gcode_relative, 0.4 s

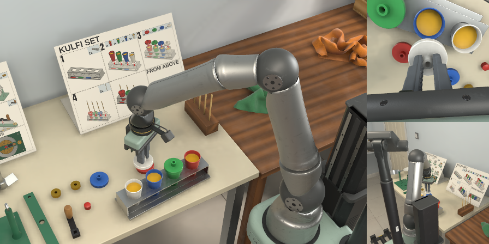R 342 -333 145, 0 0 -100, 86 50 0, 13. Base. Camera 759 550 1299, -37 -59 -72, -87 49 4

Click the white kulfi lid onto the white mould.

G91 G1 X45.3 Y36.5 Z8.1 A0.0 B0.0 C0.0 S0.0
